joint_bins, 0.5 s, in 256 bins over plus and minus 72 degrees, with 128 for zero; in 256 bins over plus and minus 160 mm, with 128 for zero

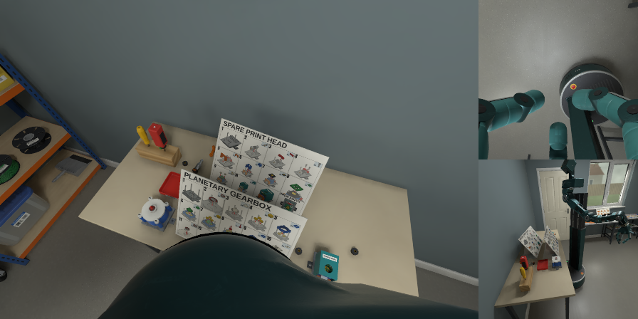R joints -94 52 57 19 -74 153, -4 601 243, -1 -3 -100, 53 -84 2, 32, tips 0 -24 152, 21 12 152, -21 12 153. Torso joints 828. Base. Camera 98 -16 861, 55 -13 -82, -23 -97 0

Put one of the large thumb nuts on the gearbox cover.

143 113 159 129 110 134 56 128 128 128 128 128 128 128 128 128 128 128 128 128
